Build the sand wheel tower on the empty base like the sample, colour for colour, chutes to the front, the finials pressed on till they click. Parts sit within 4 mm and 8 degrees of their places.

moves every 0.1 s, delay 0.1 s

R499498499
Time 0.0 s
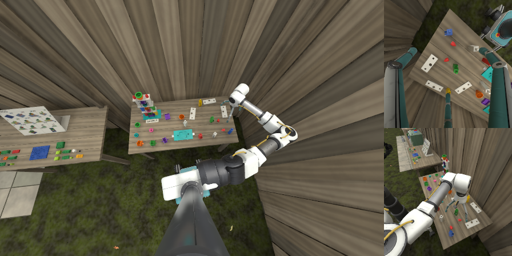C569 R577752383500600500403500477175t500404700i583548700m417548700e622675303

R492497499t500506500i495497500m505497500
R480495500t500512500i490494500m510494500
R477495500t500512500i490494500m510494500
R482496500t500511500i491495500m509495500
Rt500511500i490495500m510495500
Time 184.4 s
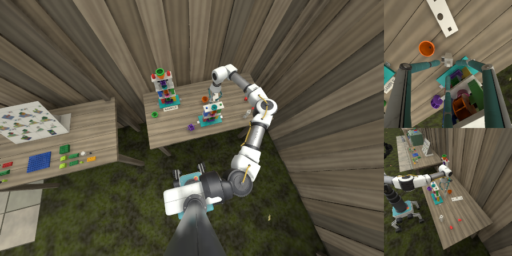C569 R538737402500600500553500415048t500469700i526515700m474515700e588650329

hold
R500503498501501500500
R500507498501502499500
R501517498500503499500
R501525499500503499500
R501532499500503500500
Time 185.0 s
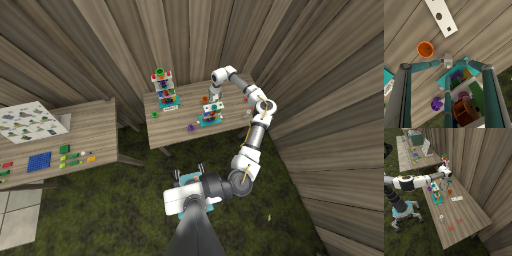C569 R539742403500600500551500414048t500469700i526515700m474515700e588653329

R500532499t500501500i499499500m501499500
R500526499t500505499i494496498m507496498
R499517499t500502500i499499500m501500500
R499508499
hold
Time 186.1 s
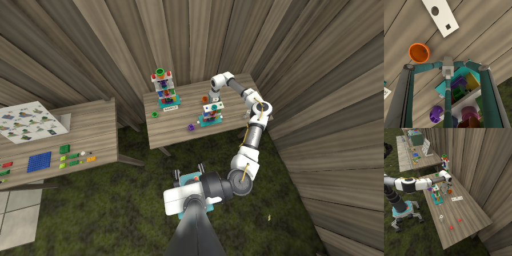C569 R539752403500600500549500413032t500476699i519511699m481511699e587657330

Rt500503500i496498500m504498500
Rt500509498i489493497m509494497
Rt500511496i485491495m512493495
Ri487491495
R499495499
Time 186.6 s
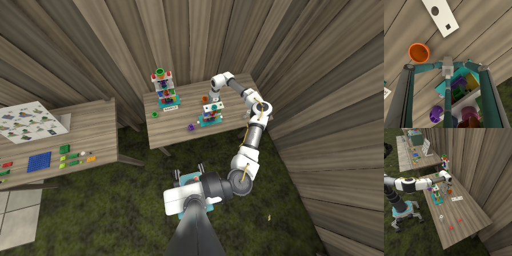C569 R539752403500600500549500413027t500479699i517511699m485509698e587657330

R499490499
R499482499m510495497
R499476498
R499476498
R500481498
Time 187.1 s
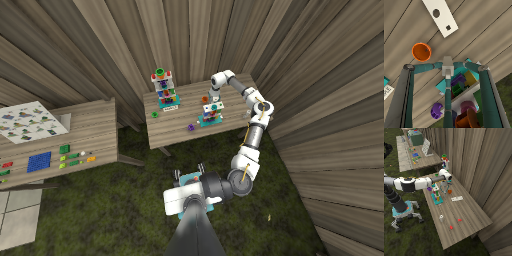C569 R539746403500600500549500413027t500479698i517511699m485509698e588655329

R500488499
hold
hold
hold
R499494498500503500500i488490495
R499487497500508500500
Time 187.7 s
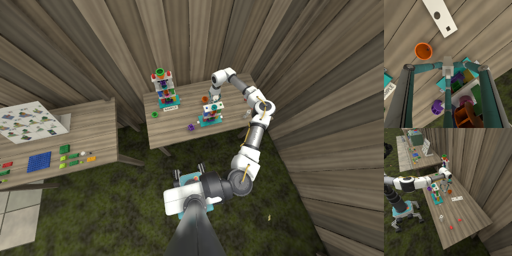C569 R539744403500600500549500413027t500479698i517511699m485509698e588654329

R498474495500517500500
R497462493500525500500
R495450492500533500500
R495443491500539500500e502475497
R494438490500542500500e501471496
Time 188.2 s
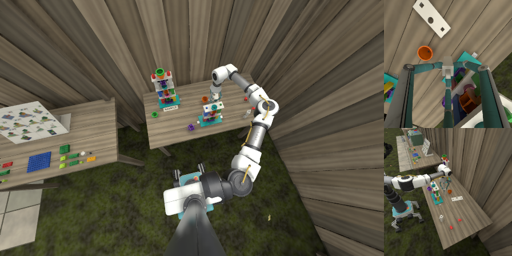C569 R538733401500600500526500404027t500479698i517510699m485509698e590649328

R495436490500544500500t500510497i487489494m511494496
R495436490499544500500t500512497i485488494m513493496
R495436490499544500500t500513496i483487493m515492495
R494436490499544500500t500514495i482486492m516491494
R494436490500544500500
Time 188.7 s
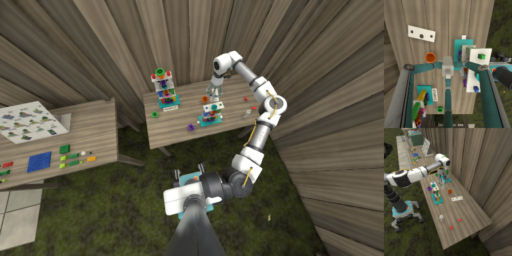C569 R536708398500600500466500406026t500479698i517510699m485509698e590637326

R494436489500544500500t500514496
R494438488499544500500
R491445483499545500500
R487455476499545500500e498479493
R482471466500544500500e505482490
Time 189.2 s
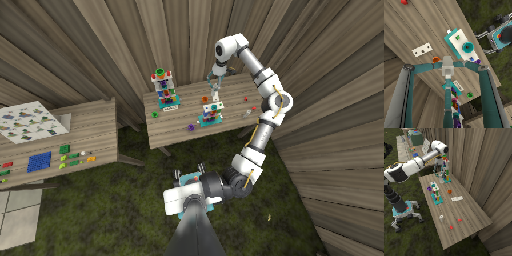C569 R534683394499600500417499444026t500479698i517510698m486509698e588627324

R479487458499544499500e510489489
R478504454499542500500
R478517455499540500500
R482525463499533500500
R486528472499525500500
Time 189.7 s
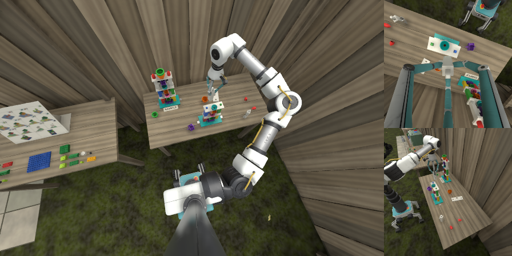C569 R526680377500600500400500507026t500479698i517509698m486509698e593622319

R491525483499516500500
R495519491t501509498i488490495m507495497
R498510496
hold
R499501498
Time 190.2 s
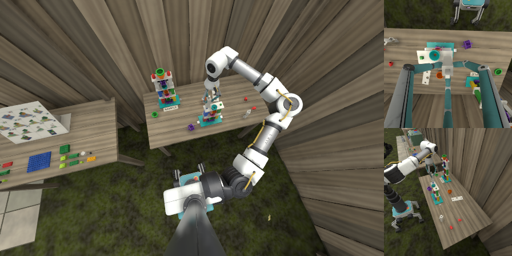C569 R523688371500600499403500525027t500478698i517509698m485508698e595625319

hold
hold
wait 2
R499500499501500501500
R499501499
R499503498t501510497i487490495m507496498
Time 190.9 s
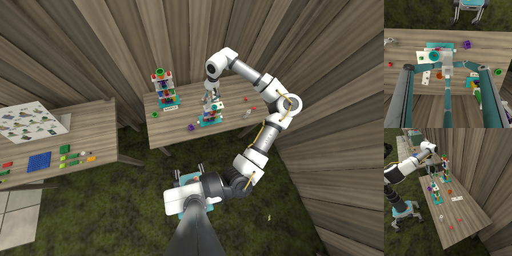C569 R523689371499600499403500525027t500478698i517509698m485508698e595625319

R499504498
R499505498500501500500
R499505499
R500505499
R500505499
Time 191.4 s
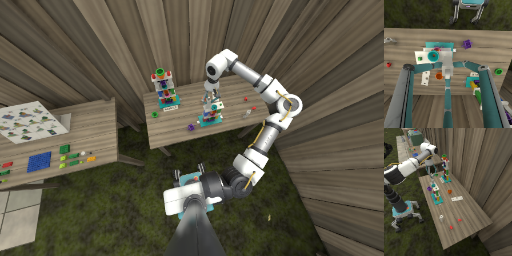C569 R523691371499600500403499526027t500478698i517510698m485509698e595626319

R499505498
R499505498
R499505498
R499505499
R499504499
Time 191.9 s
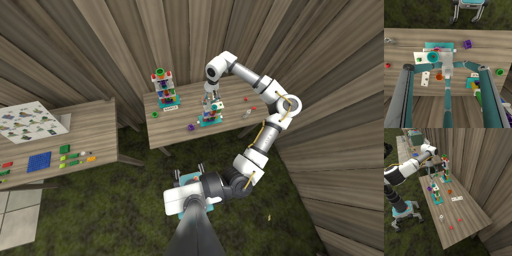C569 R523694371499600500403499526027t500478698i517510698m485509698e596627320

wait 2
Rt501512497i485487494m509495497
Rt501510497i488490495m508496497
Rt500503499i496497498m503499499
Rt500499500i501500500m499500500
Rt500498500i501501500m499501500
Rt500498500i501501500m498501500
Rt500498500i502501500m498501500
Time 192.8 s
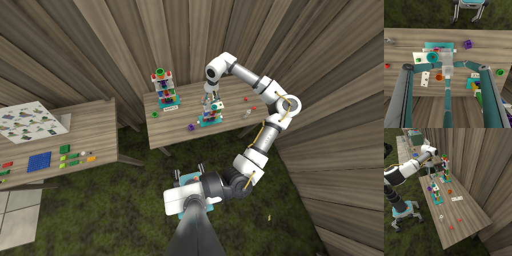C569 R523695371499600500403499526030t500476698i519511699m484509698e596628320

Rt500497500i503501500m497502500
Rt500498500i503501500m496502500
Rt500499501i503502501m495503501
Rt500499501
Rm497502501
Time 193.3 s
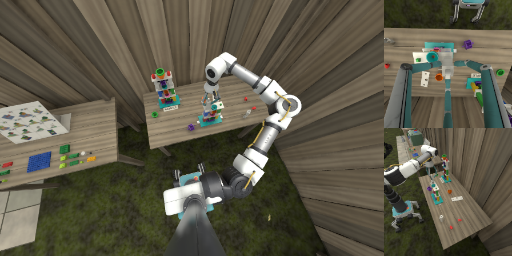C569 R523695371499600500403499526039t500473699i523513699m478512699e596628320

Ri501501500
R499497499
R499494499
R499489499
R500479498
R500469498
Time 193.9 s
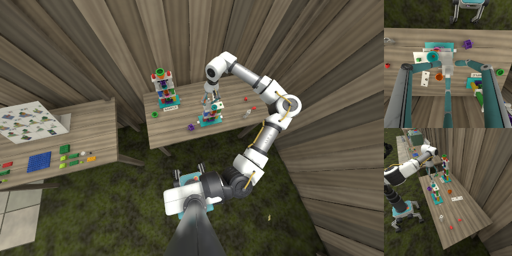C569 R523694371499600500403499526042t500473699i524514699m476514699e596627320

R503460498500499500500e497485496
R507457499500497500500
R519462501500494500500
R531470502500490500500t500497500i503501500m497502500
R546483505500486500500t500496500
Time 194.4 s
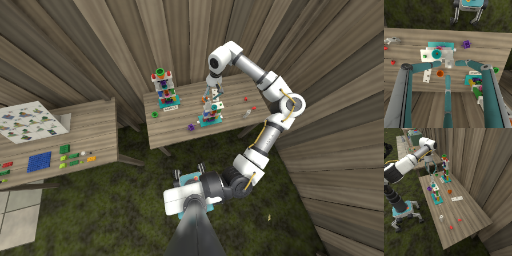C569 R525680371499600500403499523042t500473699i524514699m476514699e596622318

R556494505501482499500
R561506506501480499500t500499500i501501500
R561516506501479499500
R559526505500478499500e530520479
R556534505500478499500e528523480
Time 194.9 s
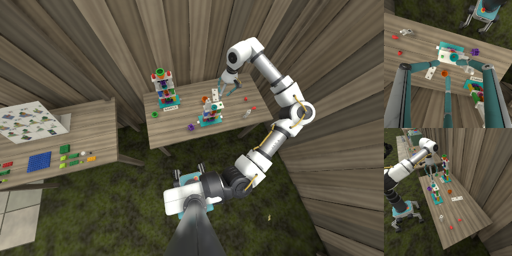C569 R547678374499600500400499499049t500469699i527515699m474515699e607627311

R554538505500478499500e526523480
R553540505500479499500
R553541505501479499500
R553541504501478499500
R553541504501478500500
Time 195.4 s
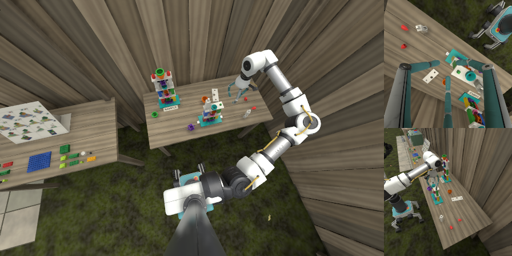C569 R572695377499600500406499466049t500469699i527516699m474515699e619638301

R554541505500478500500
R554541505500479499500
R554541505500479499500
R553541505501478499500
R553541505501478499500
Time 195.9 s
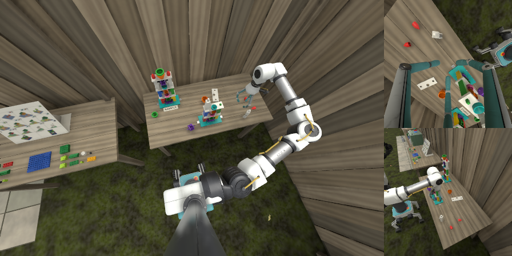C569 R594713380499600499421499439049t500469699i527516699m474515699e624646295

R551541504501479499500
R548541504501481499500
R540539503501484499500e501509501
R530536502501488500500e500506501
R517527501501492500500
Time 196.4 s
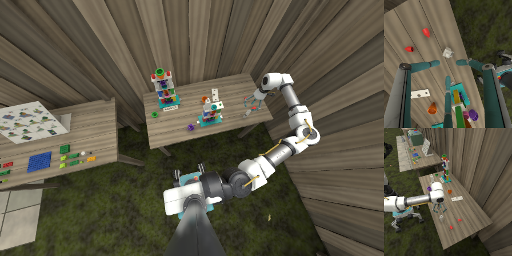C569 R613729382500600499439499421049t500469699i527516699m474515699e625651293

R508519500
hold
hold
R499500498
hold
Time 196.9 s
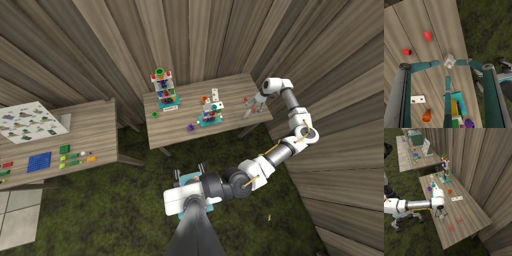C569 R617737382500600500445500417049t500469699i527516699m474515699e625651293

hold
hold
R498501498
R498506497
R498516497
R498525496500500499500
